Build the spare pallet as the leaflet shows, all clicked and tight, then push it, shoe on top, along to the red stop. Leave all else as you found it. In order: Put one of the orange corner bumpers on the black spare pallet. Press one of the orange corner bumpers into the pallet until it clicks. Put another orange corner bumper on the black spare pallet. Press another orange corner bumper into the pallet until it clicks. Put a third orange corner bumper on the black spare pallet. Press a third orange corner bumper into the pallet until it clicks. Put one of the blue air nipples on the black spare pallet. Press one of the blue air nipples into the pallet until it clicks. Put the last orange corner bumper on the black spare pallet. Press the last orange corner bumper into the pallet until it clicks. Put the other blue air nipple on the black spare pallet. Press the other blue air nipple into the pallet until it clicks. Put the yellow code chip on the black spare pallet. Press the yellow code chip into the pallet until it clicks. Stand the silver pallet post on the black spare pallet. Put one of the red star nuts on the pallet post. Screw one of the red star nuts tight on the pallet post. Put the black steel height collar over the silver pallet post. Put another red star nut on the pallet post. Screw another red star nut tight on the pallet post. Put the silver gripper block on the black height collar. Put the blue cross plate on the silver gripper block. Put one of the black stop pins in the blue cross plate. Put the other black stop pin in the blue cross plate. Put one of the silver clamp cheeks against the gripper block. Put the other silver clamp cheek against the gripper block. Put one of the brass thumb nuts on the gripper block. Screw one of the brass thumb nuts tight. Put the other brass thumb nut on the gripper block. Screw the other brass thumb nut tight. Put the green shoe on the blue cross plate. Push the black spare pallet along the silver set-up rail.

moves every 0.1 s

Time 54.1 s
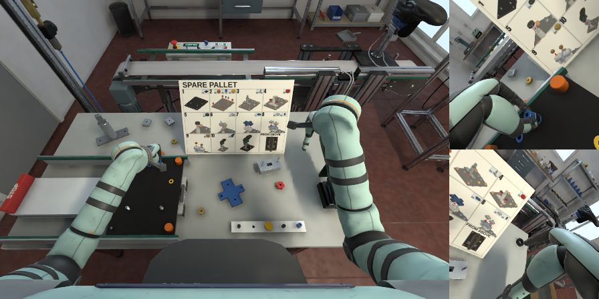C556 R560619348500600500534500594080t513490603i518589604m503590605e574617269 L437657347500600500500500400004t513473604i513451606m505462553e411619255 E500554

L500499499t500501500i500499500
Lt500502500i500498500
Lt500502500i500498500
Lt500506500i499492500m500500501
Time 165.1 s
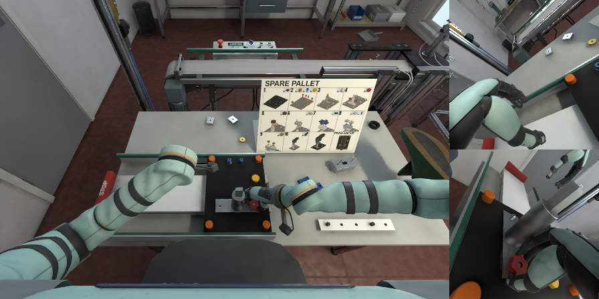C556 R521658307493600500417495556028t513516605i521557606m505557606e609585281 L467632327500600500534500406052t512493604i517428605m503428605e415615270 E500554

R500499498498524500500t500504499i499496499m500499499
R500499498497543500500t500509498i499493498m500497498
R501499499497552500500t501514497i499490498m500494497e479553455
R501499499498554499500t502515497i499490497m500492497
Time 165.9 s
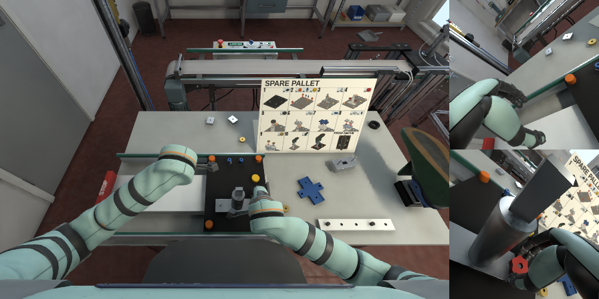C556 R521657308492600499538504592024t512518604i521554605m506556605e579622246 L467632327500600500534500406052t512493604i517428605m503428605e415615270 E500554

R500499497498530498500t500504500i499498500m500498500
R500498497t499500500i500501500m500501500
Rt500499500i500501500m500501500
R501499498501495500500t500498500i500501500m500502500
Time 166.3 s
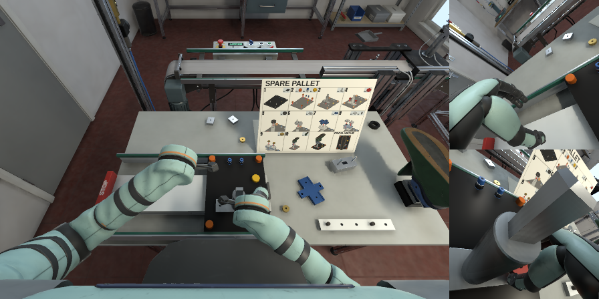C556 R521657307493600499561505579027t512518604i521557606m506558606e566625240 L468632327500600500534500406052t512493604i517428605m503428605e415615270 E500554

R500499499502475500500t500497500i500502500m500502500e543490521
R500498499503456500500t500495500i500506500m500506500
R501498499504448500500t500497500i499508500e576462549
R501499500503446501500t501499500i499506500
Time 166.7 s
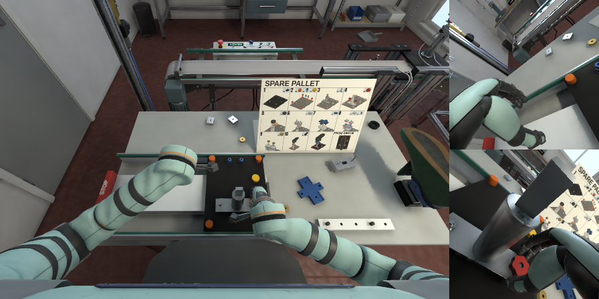C556 R521658308494600501509500600036t512514604i521562606m505563606e590616255 L467632327500600500534500406052t512493604i517428605m503428605e415615271 E500554

R501499500502445501500i499502500
R500498499502449501500e539446544
R501497499502469501500
hold
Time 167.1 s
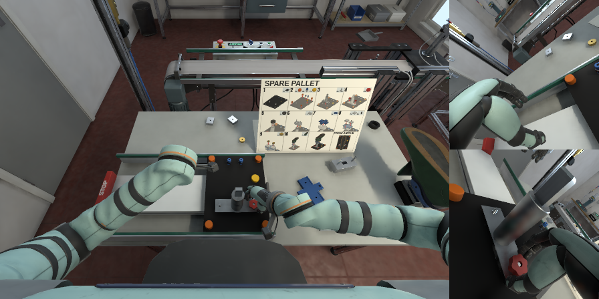C556 R521658307494600501444496583038t513514604i520564606m505565606e607596271 L467632327500600500534500406052t512493604i517428605m503428605e414615270 E500554

hold
hold
R499499499501477500500t500503500i500496499m500496499
R499499500502459500500t500505500i500494499m500494499
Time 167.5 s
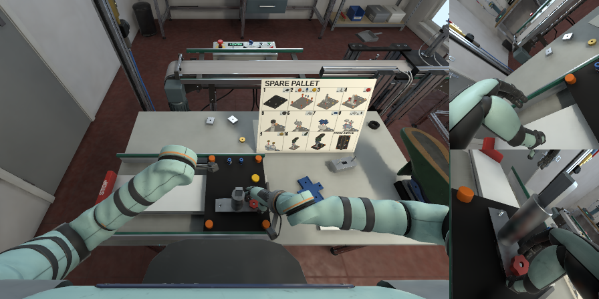C556 R521658307493600500432495573036t513514604i520563606m505564605e609592276 L467632327500600500534500406052t512493604i517428605m503428605e415615271 E500554

R501499502501473500500t500505500i500494500
Rt500505500i500496500m500495500
R499498498500500500500t500499500i500496500m500496500
R499498498500506500500i500499500m500496501
